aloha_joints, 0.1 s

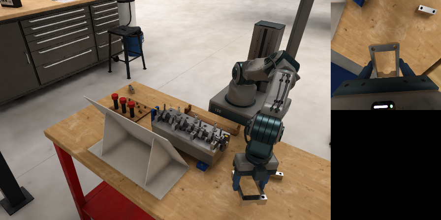R joints -44 56 -43 53 35 81 -33, 659 295 158, 0 0 -100, -68 73 0, 71. Torso joints 502. Base. Camera 1190 402 783, -63 -52 -58, -64 77 0
[-0.765, 0.977, -0.755, 0.926, 0.615, 1.420, -0.571, 0.65, 0.502, 0.000, 0.000, 0.000]

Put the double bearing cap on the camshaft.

[-0.776, 0.855, -0.756, 1.076, 0.553, 1.399, -0.728, 0.56, 0.502, 0.000, 0.000, 0.000]
